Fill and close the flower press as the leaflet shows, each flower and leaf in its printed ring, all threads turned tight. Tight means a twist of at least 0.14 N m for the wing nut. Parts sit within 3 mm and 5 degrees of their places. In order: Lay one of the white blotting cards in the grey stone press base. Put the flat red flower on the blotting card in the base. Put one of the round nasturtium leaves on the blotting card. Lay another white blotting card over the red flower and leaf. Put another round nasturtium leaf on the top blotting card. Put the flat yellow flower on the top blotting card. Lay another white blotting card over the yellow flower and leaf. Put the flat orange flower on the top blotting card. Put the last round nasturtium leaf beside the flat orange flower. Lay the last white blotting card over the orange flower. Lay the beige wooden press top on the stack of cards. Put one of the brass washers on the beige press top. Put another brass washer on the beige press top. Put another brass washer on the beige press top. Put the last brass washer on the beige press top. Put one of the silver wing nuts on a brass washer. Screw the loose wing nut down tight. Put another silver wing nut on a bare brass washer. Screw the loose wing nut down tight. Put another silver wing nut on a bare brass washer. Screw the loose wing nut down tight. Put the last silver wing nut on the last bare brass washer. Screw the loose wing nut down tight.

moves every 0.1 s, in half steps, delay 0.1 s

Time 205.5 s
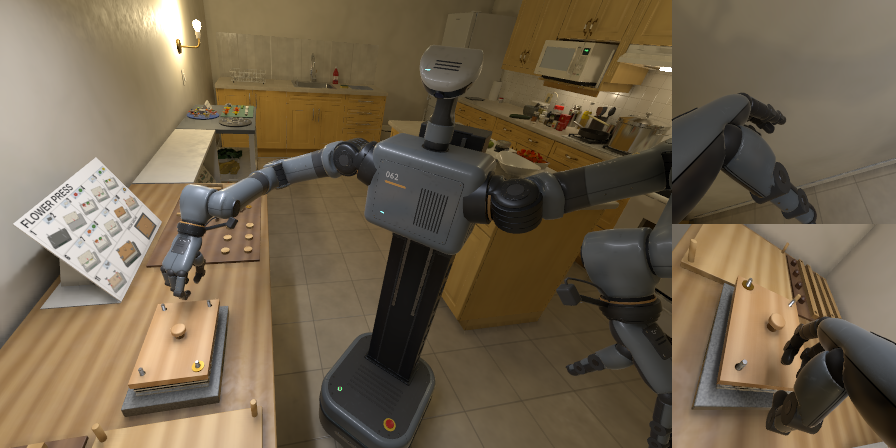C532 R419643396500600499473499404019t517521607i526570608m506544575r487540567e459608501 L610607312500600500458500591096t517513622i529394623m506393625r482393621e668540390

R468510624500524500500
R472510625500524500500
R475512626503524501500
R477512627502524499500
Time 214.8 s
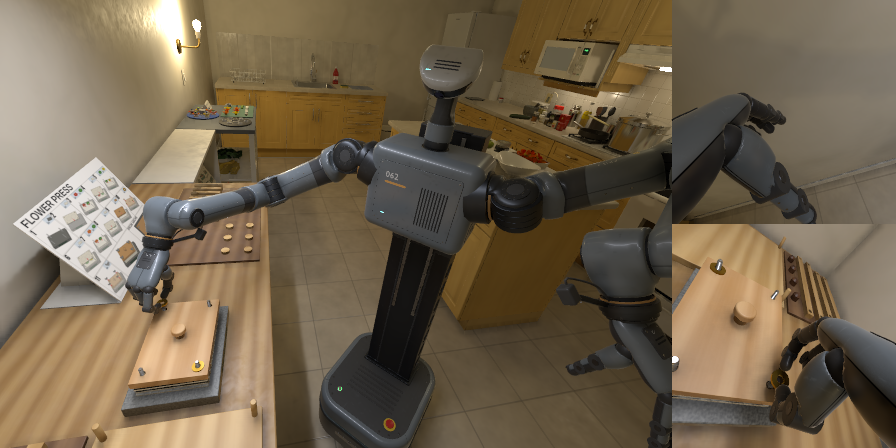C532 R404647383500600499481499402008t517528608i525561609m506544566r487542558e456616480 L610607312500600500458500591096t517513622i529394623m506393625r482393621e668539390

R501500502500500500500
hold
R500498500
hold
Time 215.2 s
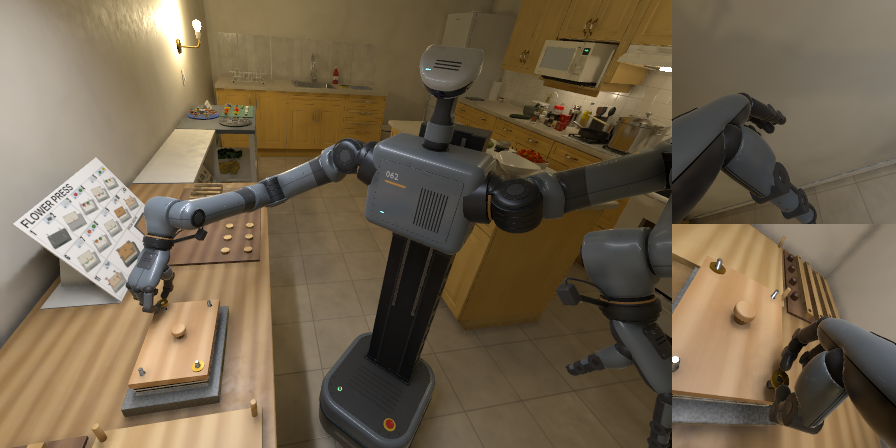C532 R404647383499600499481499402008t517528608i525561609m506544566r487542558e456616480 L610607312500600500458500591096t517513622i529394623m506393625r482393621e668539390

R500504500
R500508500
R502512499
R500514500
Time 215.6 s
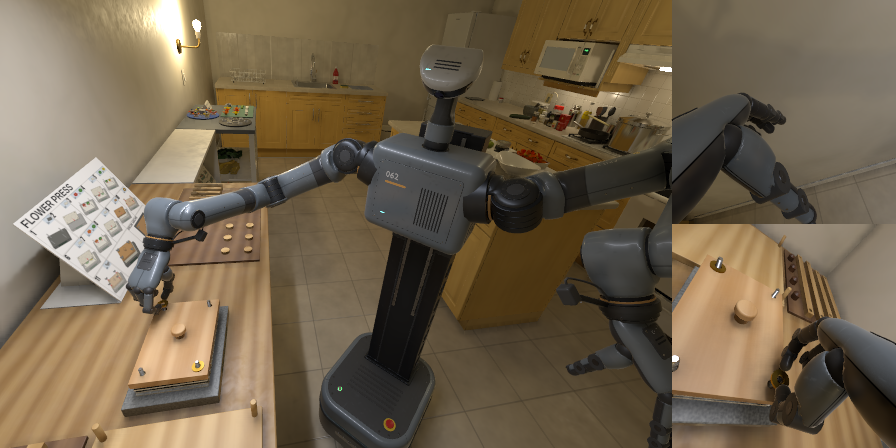C532 R404648383499600499481499402008t517528608i525561609m506544566r487542558e456616480 L610607312500600500458500591096t517513622i529394623m506393625r482393621e668539390

R500518500
R500516500
R500510500
hold
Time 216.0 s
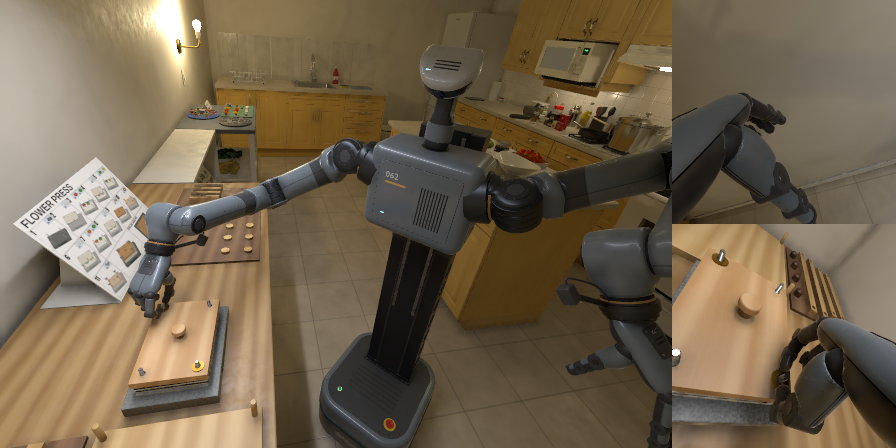C532 R404651383499600499481499402008t517528608i525561609m506544566r487542558e457617480 L610607312500600500458500591096t517513622i529394623m506393625r482393621e668539390

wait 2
Rt500501499i500498499
Rt499500500i500499500
Rt500499500i500501500
R500498500t500498500i500502500
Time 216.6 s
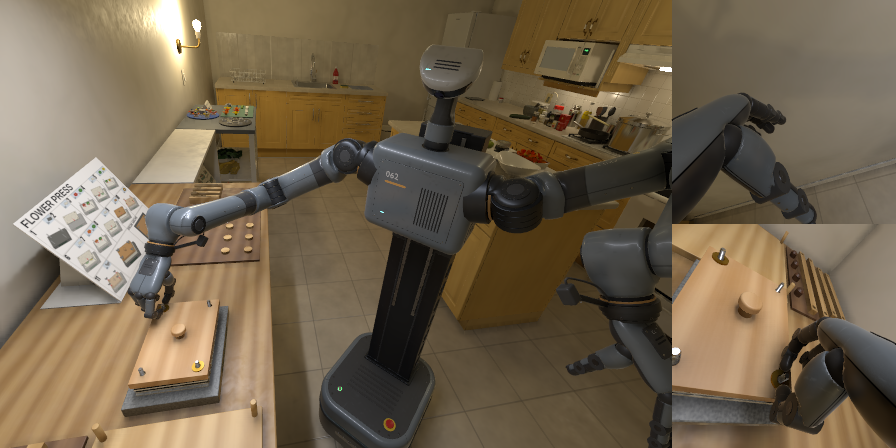C532 R404652383499600499481499402008t517528608i525561609m506544566r487542558e457618480 L610607312500600500458500591096t517513622i529394623m506393625r482393621e668539390

Rt500497500i500504500
Rt500493501i501509500m500500504r500499504
Rt501496500m500500506r500498506
Rm500500506r500499506
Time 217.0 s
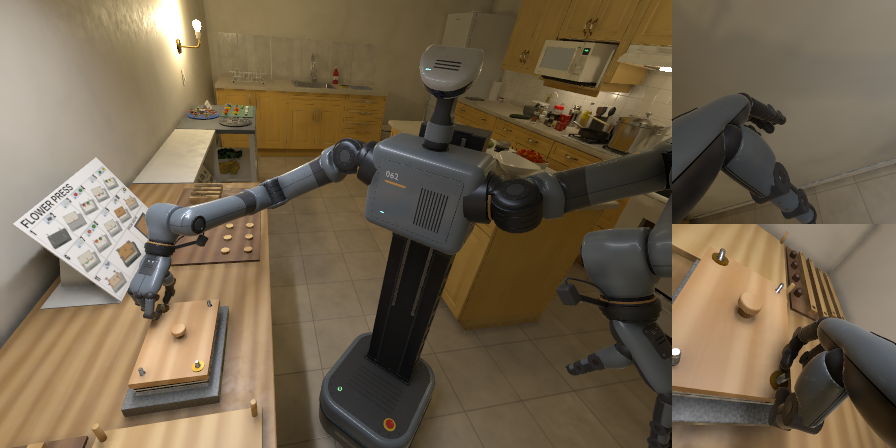C532 R404652383499600499481499402014t516524608i526566609m506544567r487542559e457618480 L610607312500600500458500591096t517513622i529394623m506393625r482393621e668539390

Rm500500505r500499504
Rr500500503
Rm500500502
hold
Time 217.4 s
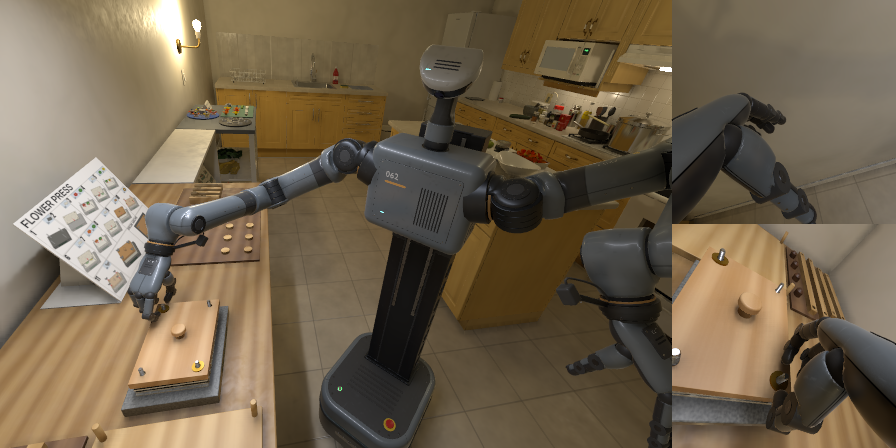C532 R404651383499600499481499402019t517522608i526571609m506544574r487540566e457618480 L610607312500600500458500591096t517513622i529394623m506393625r482393621e668539390

R501484502
R500456506
R499442529500502500500
R498450568500504500500
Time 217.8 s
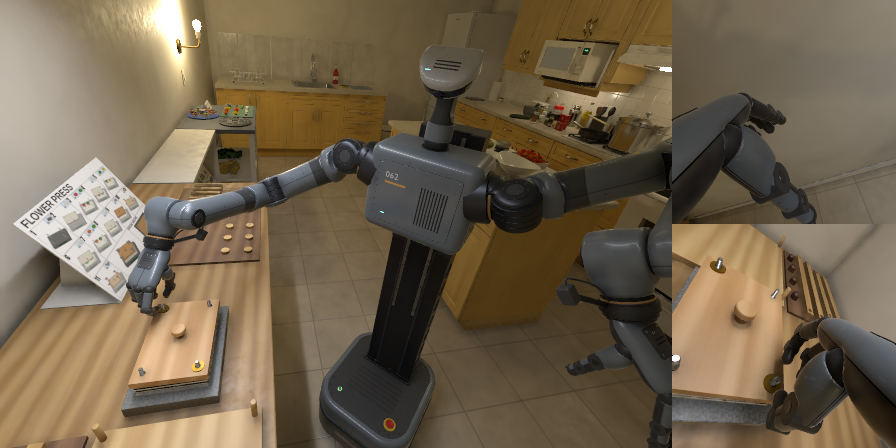C532 R404645384499600499480499402019t517522608i526571609m506544575r487540567e456616480 L610607312500600500458500591096t517513622i529394623m506393625r482393621e668539390

R499472600499508498500
R496494619501510497500
R495508628502510499500
R495510628502510499500e554508586
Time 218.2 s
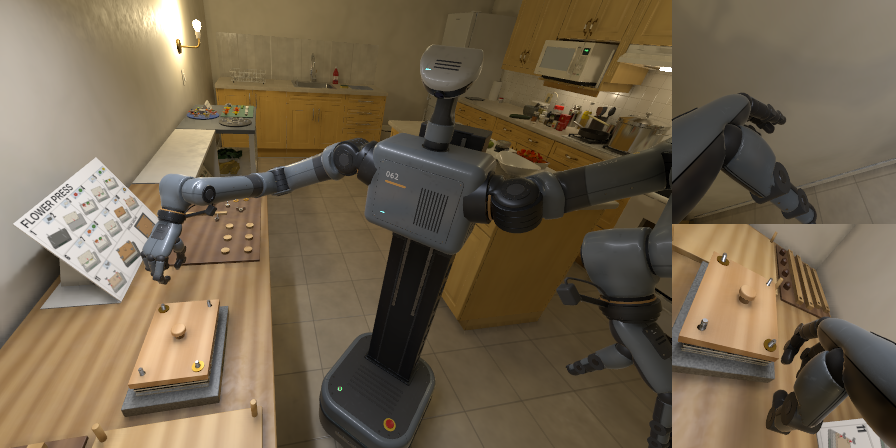C532 R404641405499600499475499403019t517522608i526571609m506544575r487540567e460614496 L610607312500600500458500591096t517513622i529394623m506393625r482393621e668539390

R497512627499510498500
R498512629502512499500
R500512630502512499500
R499512631502510499500
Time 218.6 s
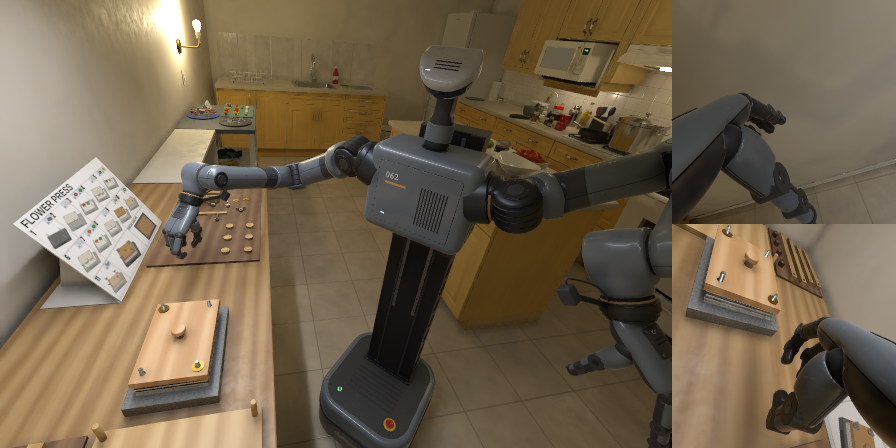C532 R403643432499600499467499406019t517522608i526571609m506544575r487540567e472616513 L610607312500600500458500591096t517513622i529394623m506393625r482393621e668540390

R499512631502510499500
R500512630502512499500
R502512629501512497500
R502512629501510497500
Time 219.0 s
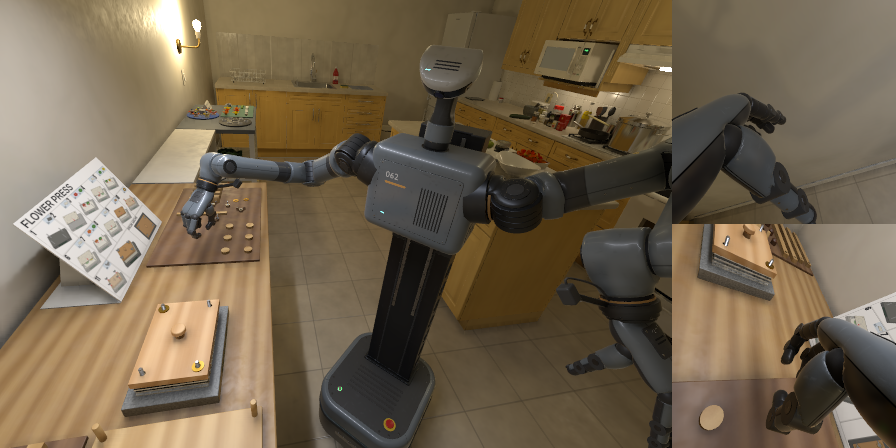C532 R403645460499600499459499409019t517522608i526571609m506544575r487540567e486617524 L610607312500600500458500591096t517513622i529394623m506393625r482393621e668540390

R502512629502510499500
R504512628500510500500
R506510628500512500500
R506510628502512499500
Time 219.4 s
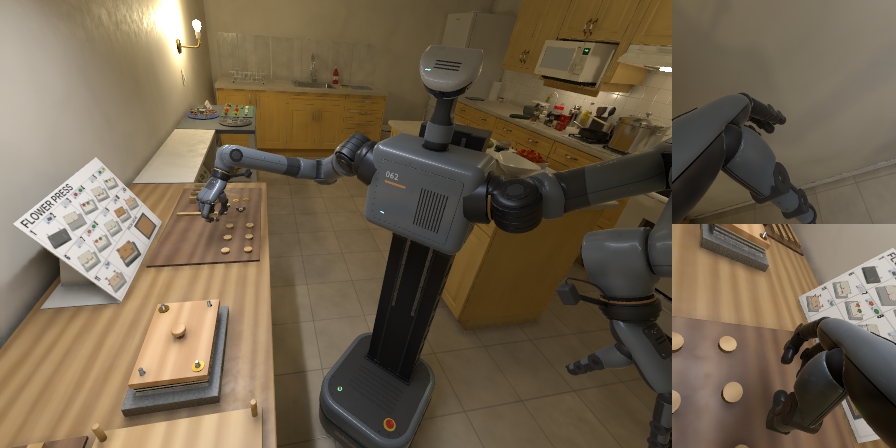C532 R404648487499600499453499412019t517522608i526571609m506544575r487540567e497616530 L610607312500600500458500591096t517513622i529394623m506393625r482393621e668540390

R506510628502510499500
R508512627502510499500
R508510627502512499500
R510510626502512499500
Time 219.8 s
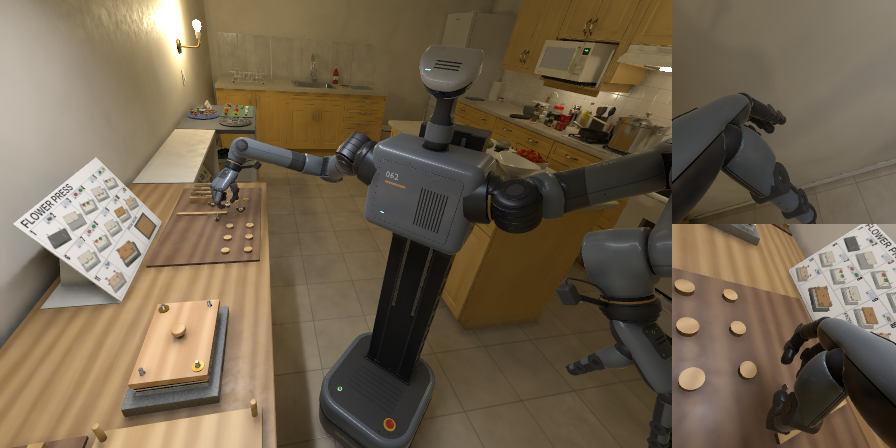C532 R406650515499600500446499416019t517522608i526571609m506544575r487540567e504615533 L610607312500600500458500591096t517513622i529394623m506393625r482393621e668540390

R510510626500510500500
R510510628500510500500
R510510626502512499500
R511512624502512499500
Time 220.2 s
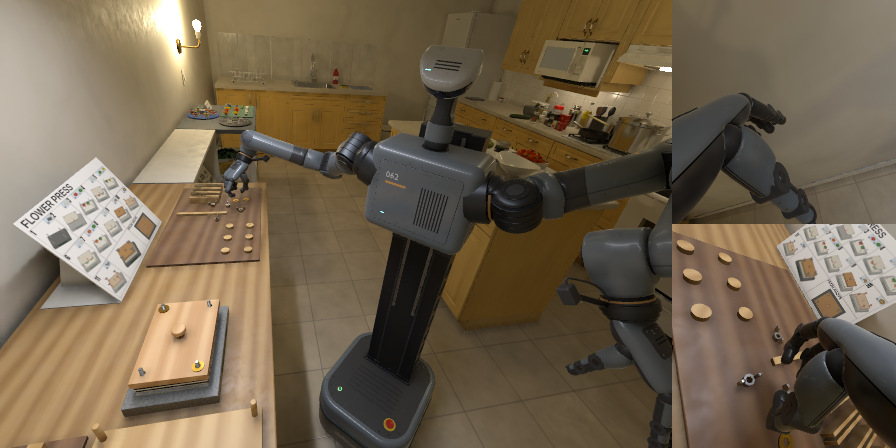C532 R408652542499600499439499421019t517522608i526571609m506544575r487540567e504612535 L610607312500600500458500591096t517513622i529394623m506393625r482393621e668540390

R509520598503508501500
R506534560503504501500
R501532528502502499500
R499516509502502499500
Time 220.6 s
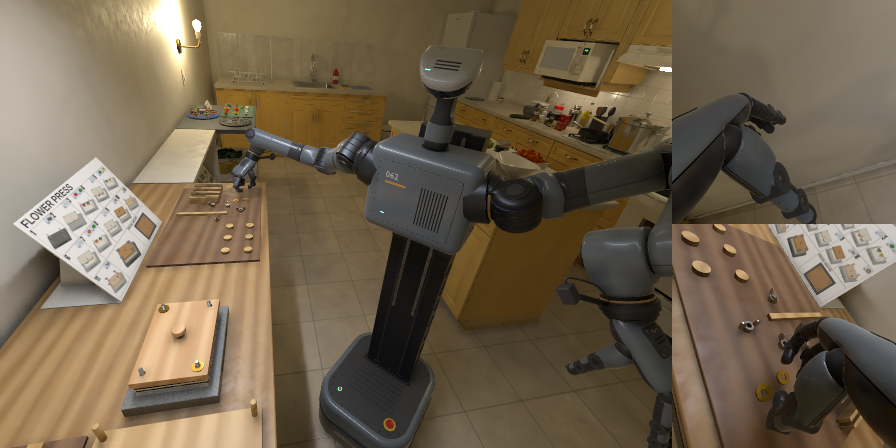C532 R410658560499600499435499424019t517522608i526571609m506544575r487540567e499608536 L610607312500600500458500591096t517513622i529394623m506393625r482393621e668540390

hold
R502500499
hold
hold
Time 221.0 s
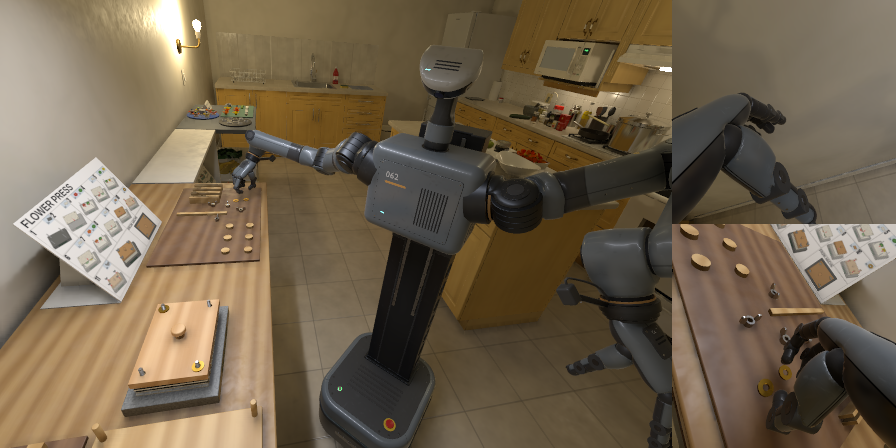C532 R410659561499600500434499424019t517522608i526571609m506544575r487540567e498608535 L610607312500600500458500591096t517513622i529394623m506393625r482393621e668540390

hold
R498518501
R496536502
R496542502
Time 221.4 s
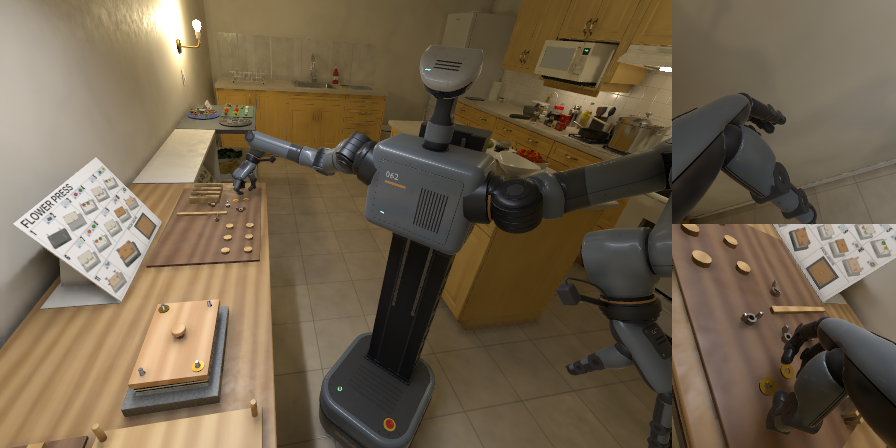C532 R409661561499600500434500424019t517522608i526571609m506544575r487540567e498608535 L610607312500600500458500591096t517513622i529394623m506393625r482393621e668540390

R496538502
R497528499
R499518498
hold
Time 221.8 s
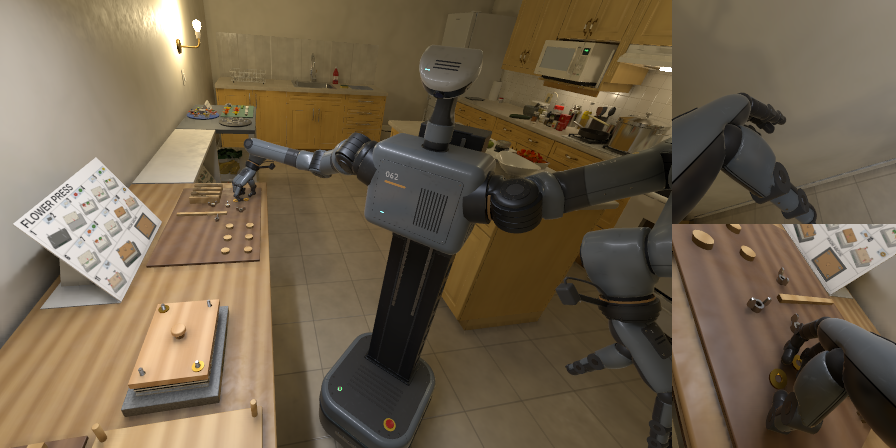C532 R409669561499600500434499424019t517522608i526571609m506544575r487540567e495610533 L610607312500600500458500591096t517513622i529394623m506393625r482393621e668540390

hold
hold
Rt500503500i500498500
R500502500t500508500i499492500
Rt500511500i499488500
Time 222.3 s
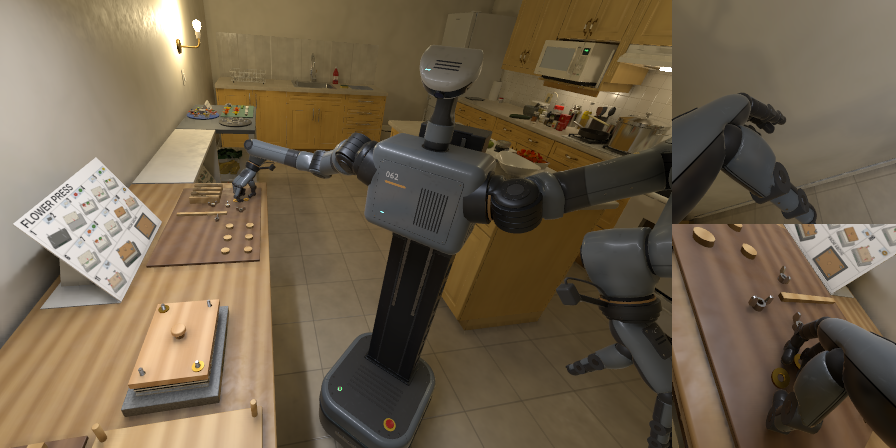C532 R409669561499600500434500425018t518523608i526570609m506544575r487540567e494610533 L610607312500600500458500591096t517513622i529394623m506393625r482393621e668540390

Rt500509500i499493500
Rt500504500i500501500
Rt501497498i500498498r500500499
Rt501497498i500496498m500500497r500500497
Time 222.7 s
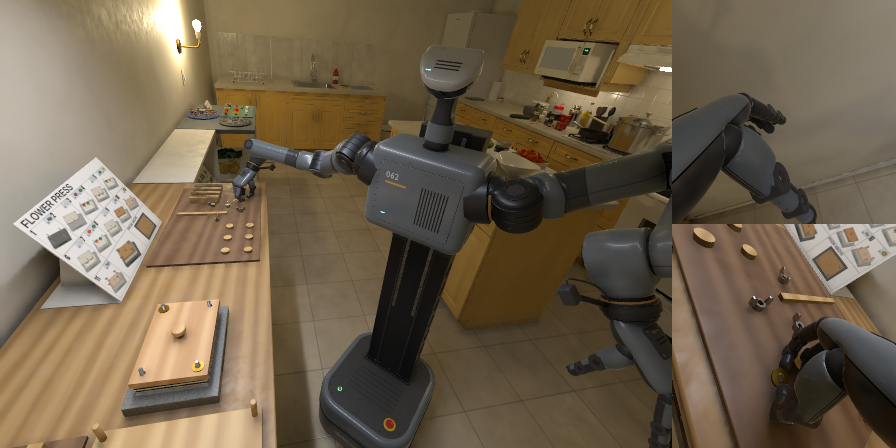C532 R409669561499600500434499425007t517530609i525564609m506544575r487540567e494610533 L610607312500600500458500591096t517513622i529394623m506393625r482393621e668540390

hold
Rt500502500i500497500m500500497r500500497
Ri500497500m500500497r500500497
Rm500500497r500500497
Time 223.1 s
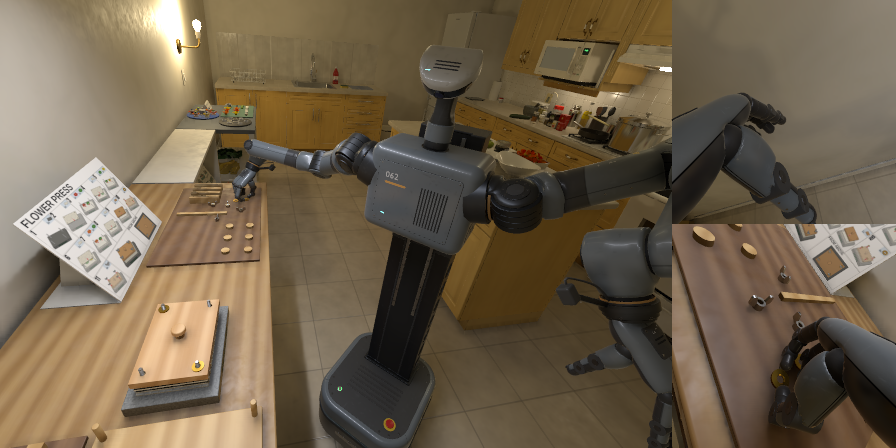C532 R409669561499600500434500425009t517527607i525561608m506544572r487540563e494610533 L610607312500600500458500591096t517513622i529394623m506393625r482393621e668540390

Rt501503499i500496499m500500497r500500497
Rm500500497
R500498500m500500497r500501498
R499476492500498500500
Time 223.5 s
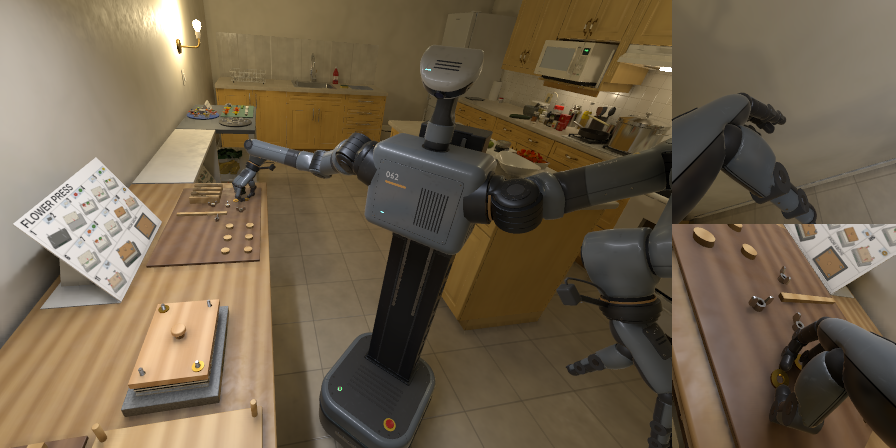C532 R409669561499600500434500425008t517528608i525561609m506544568r487540560e494610533 L610607312500600500458500591096t517513622i529394623m506393625r482393621e668540390

R497454477
R496454439500494500500e537502510
R495468400500490500500
R492478378500488500500
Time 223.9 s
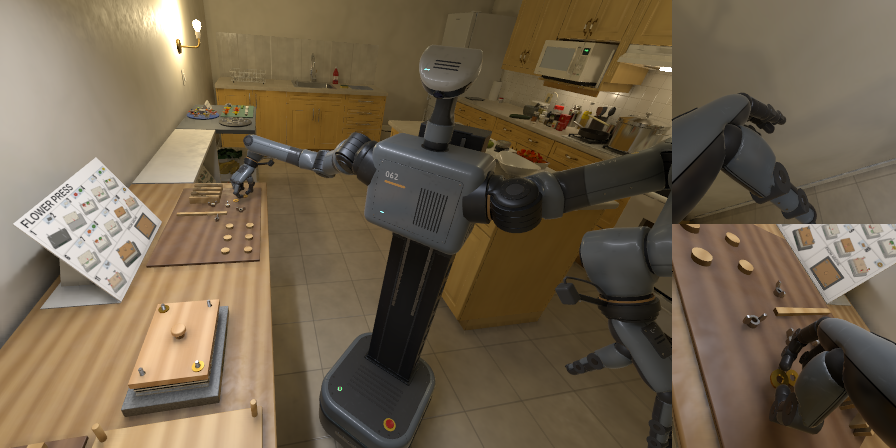C532 R408662555499600500436500423008t517528608i525561609m506544566r487541559e499610534 L610607312500600500458500591096t517513622i529394623m506393625r482393621e668539390

R492484373498486501500
R492488373497486499500
R490488374497488499500
R490486374498488501500
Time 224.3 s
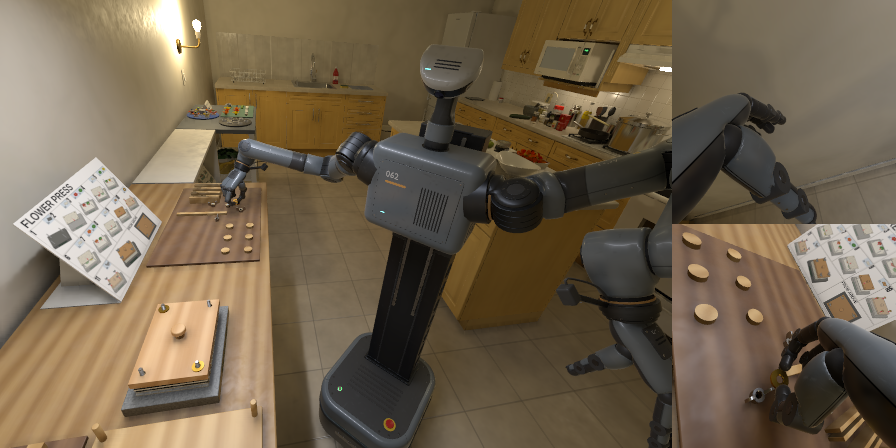C532 R407658528499600501444500417008t517528608i525561609m506544566r487541559e505615533 L610607312500600500458500591096t517513622i529394623m506393625r482393621e668539390

R493484375498486501500
R495484374498486501500
R495484374500488500500e475504491
R495486374499488498500
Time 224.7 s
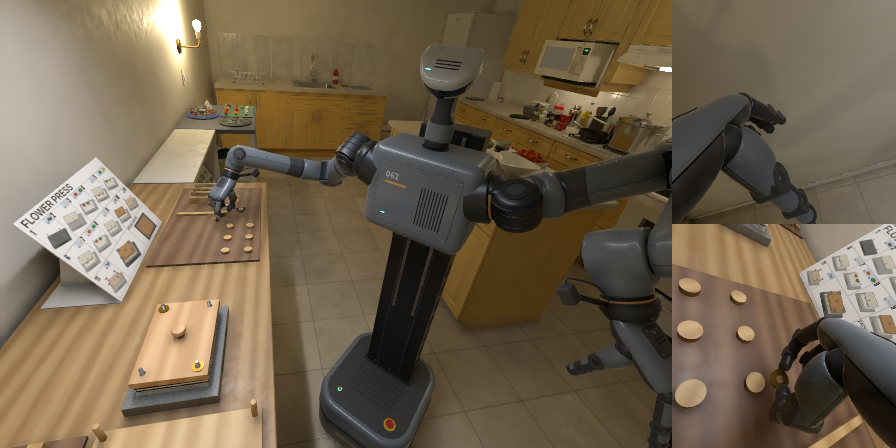C532 R405655501499600500452500412008t517528608i525561609m506544566r487541559e502618530 L610607312500600500458500591096t517513622i529394623m506393625r482393621e668539390

R497486375497486499500
R499486374498486501500
R499484374500488500500
R499484374500488500500
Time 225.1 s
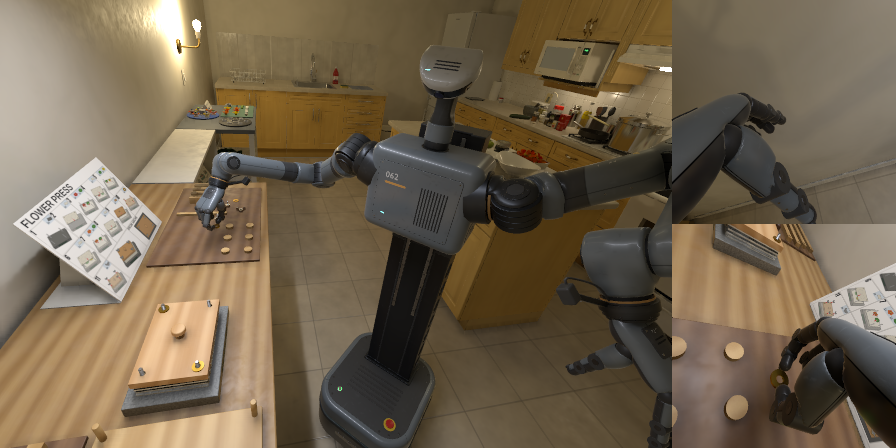C532 R405652474500600500461500408008t517528608i525561609m506544566r487541559e494619527 L610607312500600500458500591096t517513622i529394623m506393625r482393621e668540390

R501486374498488501500
R504486375498486501500
R504484375498486501500
R504484375498488501500
